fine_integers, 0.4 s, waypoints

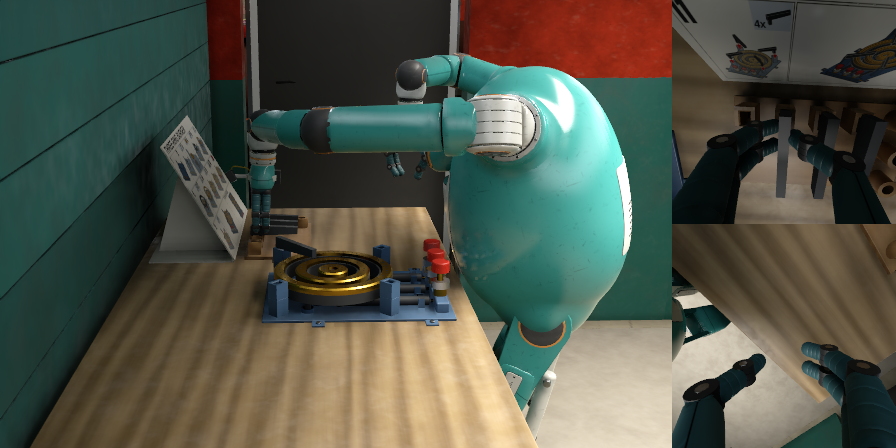R 288 -205 154, 1 0 -100, 94 -35 1, 39, tips 0 -29 145, 12 27 147, -12 27 147. L 577 38 60, 4 2 -100, 33 -94 0, 6, tips 0 12 144, 12 -11 146, -12 -11 146. Base. Camera -183 1830 628, 29 -91 -28, -95 -31 0
28797,-20485,15428,25778,17884,211,3879,0,-2879,14534,1151,2695,14672,-1152,2726,14690,57660,3799,6038,-30886,-5263,-723,554,0,1168,14431,1151,-1096,14592,-1152,-1096,14597,0,0,0

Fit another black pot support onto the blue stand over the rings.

28796,-20495,15393,25780,17882,210,3853,0,-2847,14607,1152,2665,14665,-1151,2652,14681,57732,3772,13261,-30883,-5269,-768,0,0,-1587,12741,1151,1127,13468,-1152,1058,13490,1,-2,0
